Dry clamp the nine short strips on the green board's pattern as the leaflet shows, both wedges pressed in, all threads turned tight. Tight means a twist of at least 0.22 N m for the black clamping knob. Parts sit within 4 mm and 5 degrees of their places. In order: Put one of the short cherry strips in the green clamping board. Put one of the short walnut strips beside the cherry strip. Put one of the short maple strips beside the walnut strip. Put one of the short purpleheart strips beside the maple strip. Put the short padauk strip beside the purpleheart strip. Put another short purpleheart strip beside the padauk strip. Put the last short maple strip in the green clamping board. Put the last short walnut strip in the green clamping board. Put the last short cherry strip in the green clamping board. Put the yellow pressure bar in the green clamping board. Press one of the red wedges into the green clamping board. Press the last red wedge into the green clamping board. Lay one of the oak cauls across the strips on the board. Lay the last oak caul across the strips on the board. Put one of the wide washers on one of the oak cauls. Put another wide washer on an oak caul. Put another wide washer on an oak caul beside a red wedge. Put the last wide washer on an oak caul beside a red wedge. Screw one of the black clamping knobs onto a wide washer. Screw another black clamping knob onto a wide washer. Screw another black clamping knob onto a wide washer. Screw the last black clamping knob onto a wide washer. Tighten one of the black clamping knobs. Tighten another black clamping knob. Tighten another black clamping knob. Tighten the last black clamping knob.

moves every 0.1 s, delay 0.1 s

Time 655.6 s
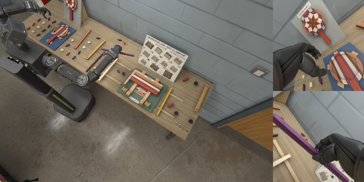C566 R471776455505597522525478594007t514528604i520548605m505547605r491536547l482535543e411754374 L297780579500600500451500413040t513487604i520434605m505435605r491466555l482467550e213738532

B498455431
B498458436
B498462443
B499467449
B499471456
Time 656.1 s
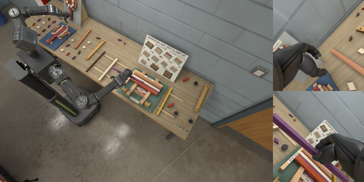C566 R490776401510597520546477586007t514528604i520548605m505547605r491536547l482535543e413754336 L349780561500600500432500427040t513487604i520434605m505435605r491466555l482467550e256738535

B499476463
Rt501519493i498492497 B500481471
B500486479
B500491487
hold
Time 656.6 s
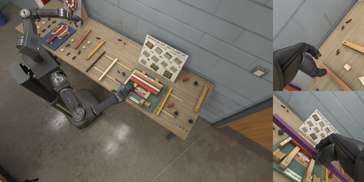C566 R494776378512597519554477581007t514528604i520548605m505547605r491536547l482535543e411754321 L369780551500600500425500434040t513487604i520434605m505435605r491466555l482467550e274738534

hold
hold
hold
hold
R501502500
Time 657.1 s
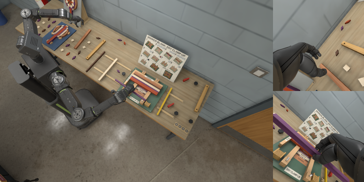C566 R493776377512597519554478581007t514528604i520548605m505547605r491536547l482535543e411754320 L369780551500600500425500434040t513487604i520434605m505435605r491466555l482467550e275738533

R508514509
R516527519
R523538526
R526542528
R526543527
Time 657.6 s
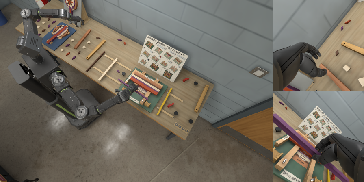C566 R501787384512598519554478581007t514528604i520548605m505547605r491536547l482535543e418754325 L369780550500600500425500434040t513487604i520434605m505435605r491466555l482467550e276738534

R525543527
R525543527t500519493
R524541526
R517529518
hold
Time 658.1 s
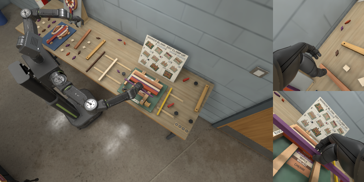C566 R512805395511598519554478581007t513528604i520548605m505547605r491536547l482535543e429757338 L369780550500600500425500434040t513487604i520434605m505435605r491466555l482467550e275738533

hold
hold
hold
R504514501496499501500
R508529502492499503500
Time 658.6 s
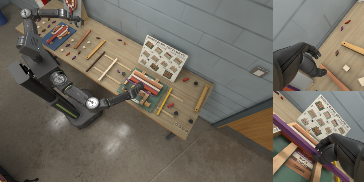C566 R513807396512598518554478582007t513528604i520548605m505547605r491536547l482535543e430758339 L369780550500600500425500434040t513487604i520434605m505435605r491466555l482467550e275738533

R508539501492499504500
R504538500
R500530500
R498522500
R496513501
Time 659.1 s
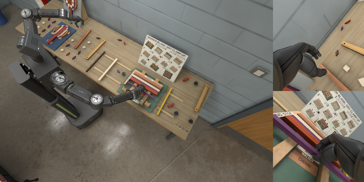C566 R515822396508599511554486583007t513528604i520548605m505547605r491536547l482535543e434762346 L369780550500600500425500434040t513487604i520434605m505435605r491466555l482467550e275738533

R496507502t500515495i499494498m500493496
R496502502t500505499i499498500m500498499
Rt500499500i500501500m500501500
Rt500499500i500501500
Rt500499500i500502500m500502500
Rt500498500i500503500m500502500
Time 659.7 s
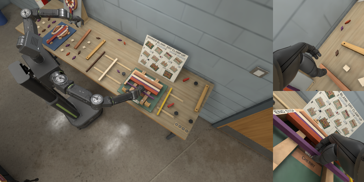C566 R514824397508599511554486583010t512526605i520549605m505549605r491536547l482535543e434763346 L369780550500600500425500434040t513487604i520434605m505435605r491466555l482467550e275738533

Rt500496500i500504500m500504500
Rt500497500
R499499500t500499500i500502500m500503500r500498502l500500502
Ri500502500m500502500r500498505l500499503
R499499500501500499500t500499500i500503500m500503500r500499504l501497504
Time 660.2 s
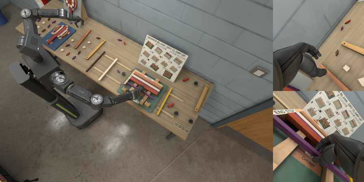C566 R514824397508599511554486583018t512523605i520554605m505554605r492534548l482535544e434763346 L369780550500600500425500434040t513487604i520434605m505435605r491466555l482467550e275738533

R499498500506500496500t500495500i500506500m500506500l501498504
R498496499512500492500t500498500i500503500m500503500r500500502l500500503
R498496498516501490500t500494500i500506500m500507500l500500503
R498496497518501489500t500493500i500507500m500507500r500500502
R499496498517502489500r500500502
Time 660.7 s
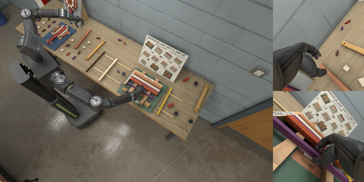C566 R514824397515596522552473581027t512519605i520559605m505559605r492534553l482533549e431764343 L369780550500600500425500434040t513487604i520434605m505435605r491466555l482467550e275738533

R499496500516501489500
R501496502513501491500r500500502e490527495
R505498507508501494500r500500501e494528503
R510499513505501497500e502525514
R513499519e507520521
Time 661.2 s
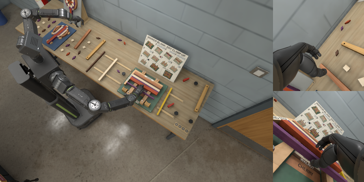C566 R516822398529586541548450572040t512513605i520565605m505565605r492534555l482533550e427772339 L369780550500600500425500434040t513487604i520434605m505435605r491466555l482467550e275738533

R512499520e508515522
R509499516e506511518
R505499510
R502499505
hold
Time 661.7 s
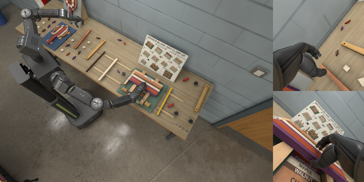C566 R521822406529585543548448571040t512513605i520565605m505565605r492534555l482533550e430779347 L369780550500600500425500434040t513487604i520434605m505435605r491466555l482467550e275738533

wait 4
Rt501502500
R499500500
hold
hold
Rt500503499
hold
hold
R496499495
R493496491
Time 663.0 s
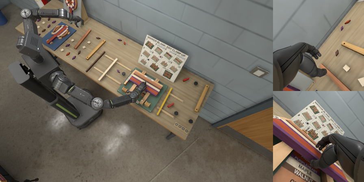C566 R521822406530585543548448571040t513513604i520565605m505565605r492534555l482533550e430779347 L369780550500600500425500434040t513487604i520434605m505435605r491466555l482467550e275738533

R492484489t500502500e493494485
R492470490t500499501e493488482
R493457495500499500500e496482484
R491452501499497500500
R482461511498491500500
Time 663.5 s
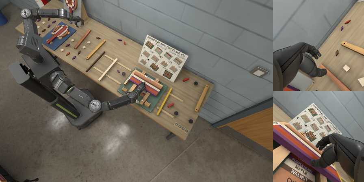C566 R519814402530585543548448571039t513514605i520565605m505565605r492534555l482533550e428775341 L369780550500600500425500434040t513487604i520434605m505435605r491466555l482467550e275738533

R470476519496484500500
R462490525495479499500
R458496527494477499500
R457500527494477499500
R457501528494477499500
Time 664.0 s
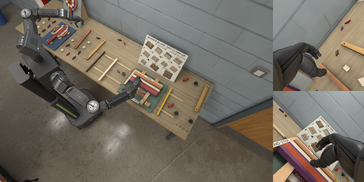C566 R507804410521588543531452582039t513513605i520565605m505565605r492534555l482533550e427769338 L369780550500600500425500434040t513487604i520434605m505435605r491466555l482467550e275738533

R457502528495477499500
R457502529495476499500
R457502528494476499500
R457502528494476499500e507504512
R457501529494476500500e508506515
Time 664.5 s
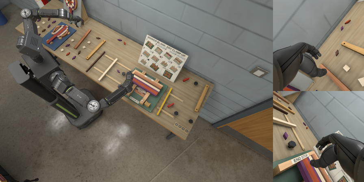C566 R488805422509591540500460592039t513513605i520565605m505565605r492534555l482533550e428770339 L369780550500600500425500434040t513487604i520434605m505435605r491466555l482467550e275738533

R457501529494476500500
R457501529494477500500
R457502529494477499500
R457502529494477499500e511508525
R457501529495477499500e511507527
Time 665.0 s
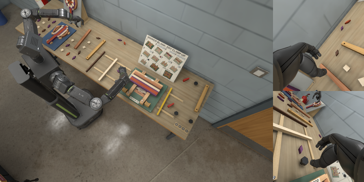C566 R470806435497595532468469589039t513513605i520565605m505565605r492534555l482533550e431773346 L369780550500600500425500434040t513487604i520434605m505435605r491466555l482467550e275738533

R457501529495477499500e511507529
R457501529494477499500e511508533
R457501529494477499500e512503535
R457502529494477499500e512498537
R457506528494477499500e512494538
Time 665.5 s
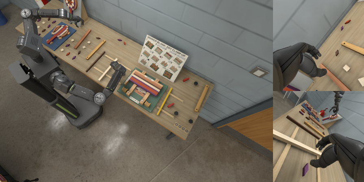C566 R451807447490597521438477575039t513513605i520565605m505565605r492534555l482533550e436776358 L369780550500600500425500434040t513487604i520434605m505435605r491466555l482467550e275738533

R459512527494478499500e510494538
R468526521496483500500e508494533
R479536513497489500500e504498523
R490531505499494500500e501501512
hold
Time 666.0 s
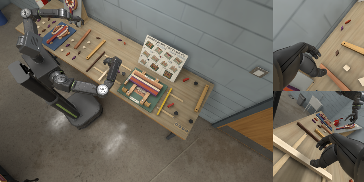C566 R436815458486599510419483556039t513513605i520565605m505565605r492534555l482533550e440773372 L369780551500600500425500434040t513487604i520434605m505435605r491466555l482467550e275738533

hold
hold
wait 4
R500499499
hold
hold
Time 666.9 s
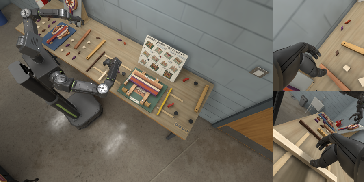C566 R435819458486599510418483554039t513513605i520565605m505565605r492534555l482533550e440774373 L369780551500600500425500434040t513487604i520434605m505435605r491466555l482467550e275738533

hold
R500510498
R500521497t500503500i500497500m500498500
R500527497t500505500i500495500m500495500
R500525498t500505500i500495500
R499521498t500505500i500495500m500496500
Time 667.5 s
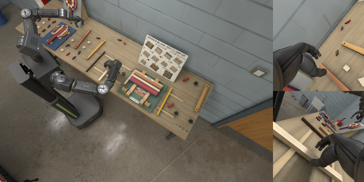C566 R436827457486599510418483554031t513517605i520561605m505561605r492534555l482533550e439777374 L369780551500600500425500434040t513487604i520434605m505435605r491466555l482467550e275738533

R499516499t500505500i500496500m500496500
R499509499t500505499m500498500
Rt500502500m500499500
Rt500505499i500498500m500498500
Rt501510498i499495499m500495499r500500498l500500498
